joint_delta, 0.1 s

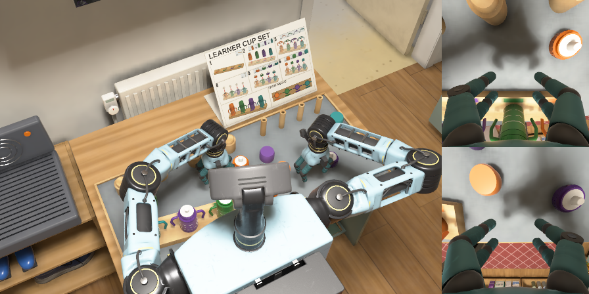R joints 110 101 -127 125 -103 78 -63, 327 -399 95, 0 1 -100, 0 -100 -1, 60, tips 19 -38 131, 19 38 131, -19 38 131, -19 -38 131. L joints 91 -11 -111 61 -78 72 -30, 461 -108 95, 0 0 -100, -18 -98 0, 60, tips 18 38 131, 19 -39 131, -19 -38 131, -19 38 131. Torso joints 623. Base. Camera -318 223 1403, 54 -24 -81, -45 -89 -3

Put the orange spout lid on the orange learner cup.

R499498498491503495493501t500500500i500500500r500500500 L496490500484501504494499i500500500m500499500r500500500 B505485500
